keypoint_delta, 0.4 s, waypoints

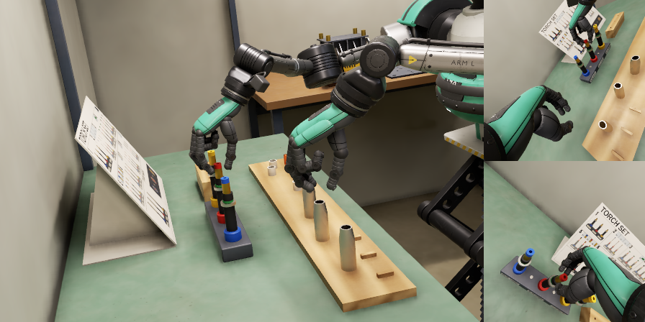R -95 381 1106, 1 100 0, -97 1 -25, 23, tips 15 28 125, 23 66 125, 6 66 125, -10 40 66, -22 39 59. L 83 340 851, 1 100 0, 95 -1 -32, 18, tips 15 -31 124, 24 -63 125, 7 -63 125, -10 -40 66, -22 -39 59. Base. Camera 519, -4 32 95, 99 12 0

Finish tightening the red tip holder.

R499499502475501517527500480t500505500i500496500m500495500r500500500l500500500 L500500501504499498496499501t500500500i500500500m500500500r500500501l500500500 B500500500
